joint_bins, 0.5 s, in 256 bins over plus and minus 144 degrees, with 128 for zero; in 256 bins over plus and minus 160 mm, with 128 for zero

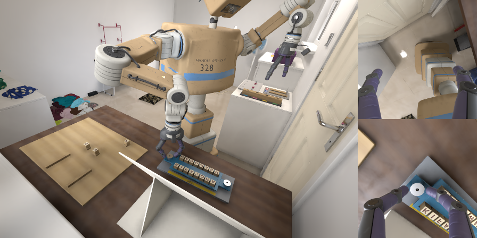R joints 86 60 -106 125 -75 -13 84, 275 -348 788, -2 0 -100, 36 93 0, 31, tips 0 -24 146, 0 24 146. L joints 149 27 -112 118 -71 47 -91, 308 201 1090, 0 0 -100, 0 -100 0, 126, tips 0 75 146, 0 -74 147. Torso joints 462. Base. Camera 693 -632 1292, -68 50 -54, 54 84 10

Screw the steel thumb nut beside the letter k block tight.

129 127 126 129 128 128 76 66 128 128 128 128 128 128 128 128 128 128 128 128 128 255 128 128 128 128 128 128 127 128 128 128
